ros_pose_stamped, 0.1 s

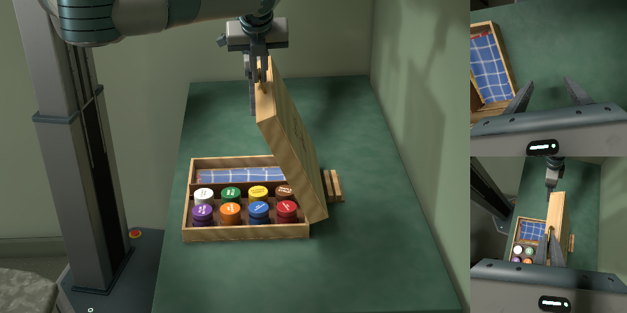R 523 -226 1152, -9 46 -88, 97 23 2, 8. L 441 59 928, 0 0 -100, -23 97 0, 80. Base. Camera 810 -1516 1751, -23 82 -52, 97 24 -5
right_pose: {position: {x: 0.5225, y: -0.2262, z: 1.1518}, orientation: {x: -0.600, y: -0.763, z: -0.156, w: 0.183}}
right_gripper: {position: 0.0078}
left_pose: {position: {x: 0.4415, y: 0.0594, z: 0.9279}, orientation: {x: -0.113, y: 0.994, z: 0.001, w: 0.000}}
left_gripper: {position: 0.0800}
base: {forward: 0.0000, left: 0.0000, turn_left: 0.000}

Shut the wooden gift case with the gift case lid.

right_pose: {position: {x: 0.4922, y: -0.2342, z: 1.1417}, orientation: {x: -0.601, y: -0.761, z: -0.165, w: 0.179}}
right_gripper: {position: 0.0058}
left_pose: {position: {x: 0.4412, y: 0.0594, z: 0.9278}, orientation: {x: -0.113, y: 0.994, z: 0.002, w: 0.000}}
